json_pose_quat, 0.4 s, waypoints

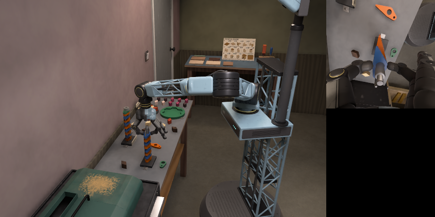R 674 94 196, -1 0 -100, -99 12 1, 33, tips 0 -31 158, 30 106 172, 0 26 160, -30 100 175. Base. Camera 708 1483 1017, -8 -90 -43, -99 10 -2
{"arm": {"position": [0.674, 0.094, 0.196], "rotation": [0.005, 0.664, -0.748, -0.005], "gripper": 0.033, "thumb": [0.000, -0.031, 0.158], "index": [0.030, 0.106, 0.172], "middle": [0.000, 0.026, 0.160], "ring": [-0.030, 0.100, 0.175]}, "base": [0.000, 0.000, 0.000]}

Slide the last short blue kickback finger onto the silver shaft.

{"arm": {"rotation": [0.004, 0.663, -0.748, -0.004], "gripper": 0.036, "thumb": [0.000, -0.033, 0.158], "index": [0.030, 0.105, 0.173], "middle": [0.000, 0.028, 0.160], "ring": [-0.030, 0.099, 0.175]}}
